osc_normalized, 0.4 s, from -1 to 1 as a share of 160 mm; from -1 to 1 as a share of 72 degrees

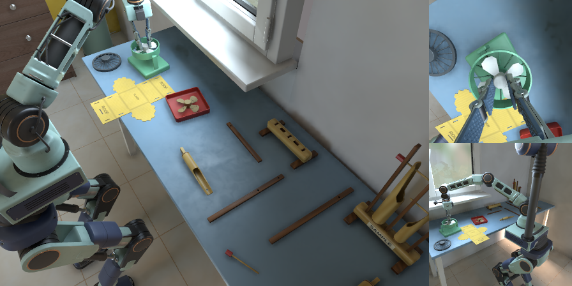R 573 364 840, 1 0 -100, 96 -28 1, 25. Base. Camera 66 -737 1632, 39 49 -78, 78 -62 0

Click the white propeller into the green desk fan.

[0.000, 0.001, -0.049, 0.000, 0.000, 0.000, 1.00, 0.000, 0.000, 0.000]
